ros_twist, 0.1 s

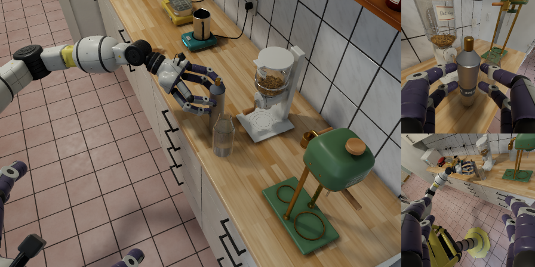R 510 -243 604, 33 71 -62, 60 -67 -44, 202, tips 29 -117 235, 29 116 235, -29 116 235, -29 -116 235. L 984 350 185, 69 -61 -38, -66 -75 1, 62, tips 29 45 234, 29 -42 234, -29 -42 234, -29 43 233. Camera 649 -522 1116, 19 60 -78, 95 -32 -1

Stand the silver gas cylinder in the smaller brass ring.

right_twist: {linear: {x: 0.000, y: 0.000, z: 0.000}, angular: {x: 0.00, y: 0.00, z: 0.00}}
right_gripper: {position: 0.202}
right_thumb: {thumb_x: 0.000, thumb_y: 0.000, thumb_z: 0.000}
right_index: {index_x: 0.000, index_y: 0.000, index_z: 0.000}
right_middle: {middle_x: 0.000, middle_y: 0.000, middle_z: 0.000}
right_ring: {ring_x: 0.000, ring_y: 0.000, ring_z: 0.000}
left_twist: {linear: {x: 0.011, y: -0.008, z: -0.010}, angular: {x: 0.00, y: 0.00, z: 0.00}}
left_gripper: {position: 0.068}
left_thumb: {thumb_x: 0.000, thumb_y: 0.000, thumb_z: 0.000}
left_index: {index_x: 0.000, index_y: 0.000, index_z: 0.000}
left_middle: {middle_x: 0.000, middle_y: 0.000, middle_z: 0.000}
left_ring: {ring_x: 0.000, ring_y: 0.000, ring_z: 0.000}
